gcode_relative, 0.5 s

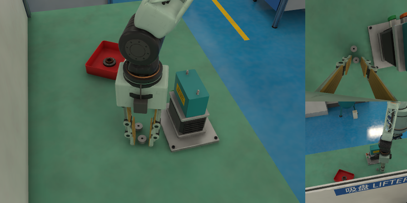R 558 561 27, 0 0 -100, -56 -83 0, 40. Base. Camera 102 818 732, 58 -36 -73, -50 -87 3

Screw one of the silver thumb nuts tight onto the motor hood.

G91 G1 X0.3 Y0.2 Z-2.3 A0.0 B-0.2 C0.0 S19.2
